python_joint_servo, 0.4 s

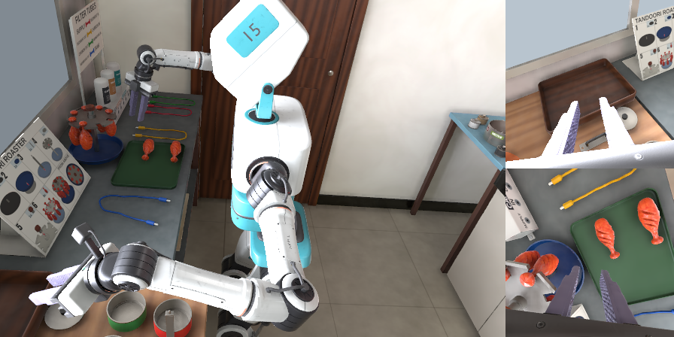R joints 104 63 -95 85 -87 87 -36, 540 -405 1018, 21 2 -98, -84 53 -16, 36. L joints 115 100 -94 98 -74 62 -21, 494 517 1127, 76 -24 -60, -30 -95 0, 35. Torso joints 362. Base. Camera 161 998 1793, -7 -81 -58, -100 1 10
right.servo_j([1.821, 1.092, -1.653, 1.486, -1.526, 1.518, -0.627])
right.gripper.move(0.036)
left.servo_j([2.015, 1.744, -1.632, 1.714, -1.290, 1.078, -0.359])
left.gripper.move(0.035)
torso.move(0.362)
base.move(0.000, 0.000, 0.000)

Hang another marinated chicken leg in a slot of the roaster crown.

right.servo_j([1.831, 1.066, -1.733, 1.705, -1.656, 1.652, -0.570])
left.servo_j([2.015, 1.745, -1.633, 1.715, -1.290, 1.076, -0.360])
base.move(0.000, 0.000, 0.001)
